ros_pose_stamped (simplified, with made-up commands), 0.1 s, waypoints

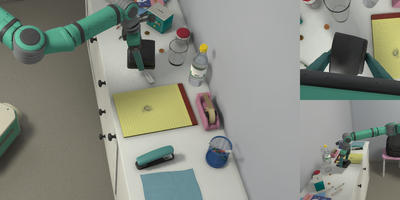R 722 321 81, 23 12 -97, 46 -89 0, 105. Camera 1237 -896 1539, -21 57 -80, 90 44 8
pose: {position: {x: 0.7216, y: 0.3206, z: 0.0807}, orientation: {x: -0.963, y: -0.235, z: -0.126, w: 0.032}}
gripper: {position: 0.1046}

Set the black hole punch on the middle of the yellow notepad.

pose: {position: {x: 0.7586, y: 0.2807, z: 0.0816}, orientation: {x: -0.964, y: -0.234, z: -0.126, w: 0.030}}
gripper: {position: 0.0944}
